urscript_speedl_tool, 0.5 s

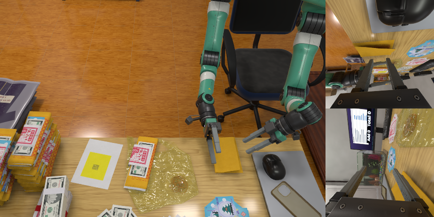R 217 906 547, 8 9 -99, -1 100 9, 80. L 344 904 590, -66 75 -5, 8 0 -100, 38. Base. Camera 998, 2 76 65, 100 -2 0

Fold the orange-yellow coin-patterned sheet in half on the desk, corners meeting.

speedl(in_tool([-0.012, 0.013, -0.155, 0.05, 0.04, 0.00]), a=5) # right
rq_move(70) # right
speedl(in_tool([-0.023, 0.034, 0.081, 0.03, 0.14, 0.03]), a=5) # left
rq_move(135) # left
set_base([0.000, 0.000, 0.000])
